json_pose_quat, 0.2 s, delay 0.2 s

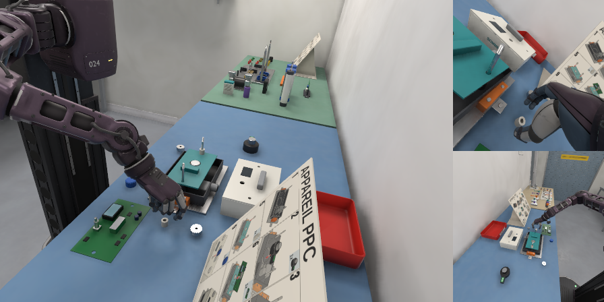R 533 -246 899, 0 0 -100, 98 18 0, 41, tips 12 12 104, 20 66 105, 5 67 105, -8 34 55, -18 33 50. Base. Camera 817 -650 1358, -31 81 -50, 90 42 11
{"arm": {"position": [0.533, -0.246, 0.899], "rotation": [0.000, -0.642, -0.767, 0.000], "gripper": 0.041, "thumb": [0.012, 0.012, 0.104], "index": [0.020, 0.066, 0.105], "middle": [0.005, 0.067, 0.105], "ring": [-0.008, 0.034, 0.055], "little": [-0.018, 0.033, 0.050]}, "base": [0.000, 0.000, 0.000]}

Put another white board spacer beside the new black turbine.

{"arm": {"position": [0.522, -0.180, 0.937], "rotation": [0.001, -0.642, -0.767, 0.000], "index": [0.020, 0.067, 0.105], "middle": [0.005, 0.066, 0.105], "ring": [-0.008, 0.034, 0.056], "little": [-0.017, 0.033, 0.049]}}
